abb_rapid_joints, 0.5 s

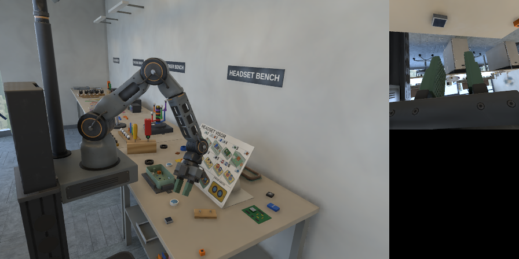R joints 38 40 116 -40 52 -25, 272 -289 120, -55 -22 -81, 35 -94 2, 30. Torso joints 585. Base. Camera -198 -914 610, 61 74 -29, 78 -63 5
MoveAbsJ [38.2,40.4,115.6,-40.4,51.8,-24.8], vmax, fine, tool0;
g_MoveTo 30.3;
Set_torso [585.4];
Set_base [0.0,0.0,0.0];

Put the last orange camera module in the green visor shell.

MoveAbsJ [55.6,54.9,86.2,-32.0,68.3,-31.6], vmax, fine, tool0;
Set_base [0.1,0.0,0.0];
